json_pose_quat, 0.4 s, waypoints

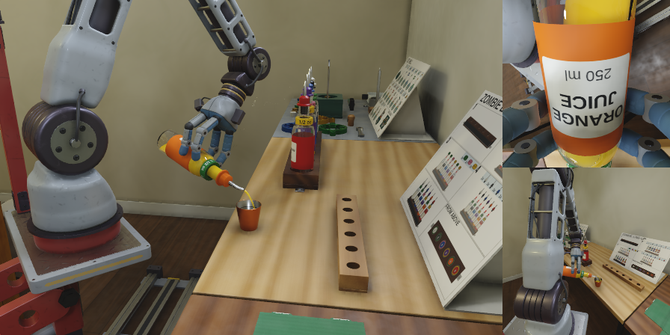R 570 -19 121, -63 -12 -77, 71 30 -63, 50, tips 18 -32 146, 18 34 146, -18 32 146, -18 -31 146. Base. Camera 148 -830 400, 54 78 -31, 82 -57 -1
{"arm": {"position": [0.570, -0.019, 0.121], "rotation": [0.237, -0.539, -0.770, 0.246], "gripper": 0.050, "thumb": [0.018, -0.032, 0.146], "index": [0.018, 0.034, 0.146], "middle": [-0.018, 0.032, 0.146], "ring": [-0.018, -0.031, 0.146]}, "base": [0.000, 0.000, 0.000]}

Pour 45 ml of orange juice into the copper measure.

{"arm": {"position": [0.570, -0.018, 0.116], "rotation": [0.227, -0.543, -0.767, 0.256], "gripper": 0.035, "thumb": [0.018, 0.005, 0.131], "index": [0.019, -0.018, 0.119], "middle": [-0.017, -0.017, 0.121], "ring": [-0.017, 0.017, 0.122]}}
